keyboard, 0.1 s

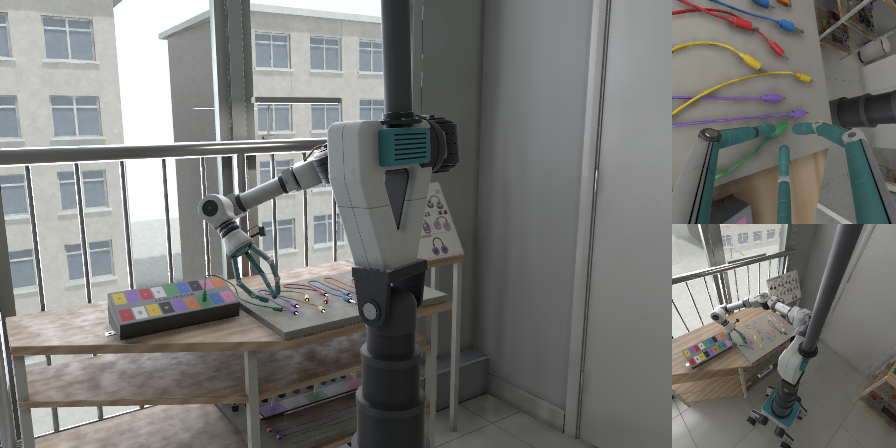R -181 470 1477, 55 77 -31, -9 -31 -95, 27, tips 0 -20 200, 17 10 200, -17 10 199. Base. Camera 533, 0 18 98, 100 1 0

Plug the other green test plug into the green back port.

> s1
